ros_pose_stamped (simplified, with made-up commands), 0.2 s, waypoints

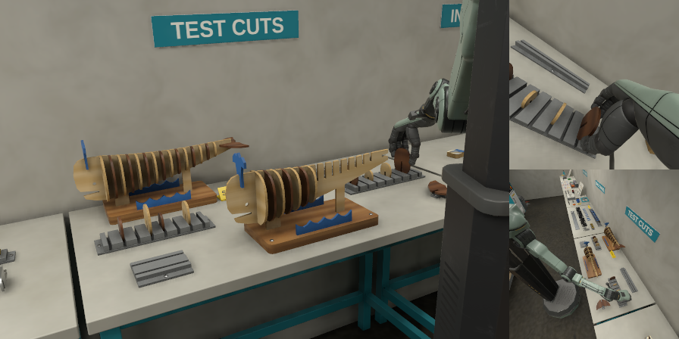R 823 -117 875, 6 3 -100, 94 34 7, 57, tips 19 17 149, 28 98 150, 5 87 148, -16 88 146. Base. Camera -574 341 1307, 95 2 -31, 1 -100 -5
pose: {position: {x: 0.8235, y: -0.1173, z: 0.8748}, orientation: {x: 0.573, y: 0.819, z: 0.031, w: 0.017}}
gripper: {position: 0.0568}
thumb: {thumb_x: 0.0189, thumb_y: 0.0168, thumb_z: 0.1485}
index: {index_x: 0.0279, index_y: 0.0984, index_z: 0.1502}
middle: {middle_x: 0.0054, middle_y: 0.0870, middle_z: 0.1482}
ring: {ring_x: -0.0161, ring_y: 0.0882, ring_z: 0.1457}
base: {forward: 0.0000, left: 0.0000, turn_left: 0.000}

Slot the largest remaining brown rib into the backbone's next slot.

pose: {position: {x: 0.8193, y: -0.1132, z: 0.8908}, orientation: {x: 0.573, y: 0.819, z: 0.031, w: 0.018}}
gripper: {position: 0.0411}
thumb: {thumb_x: 0.0220, thumb_y: 0.0423, thumb_z: 0.1446}
index: {index_x: 0.0269, index_y: 0.0758, index_z: 0.1472}
middle: {middle_x: 0.0054, middle_y: 0.0856, middle_z: 0.1478}
ring: {ring_x: -0.0162, ring_y: 0.0877, ring_z: 0.1457}
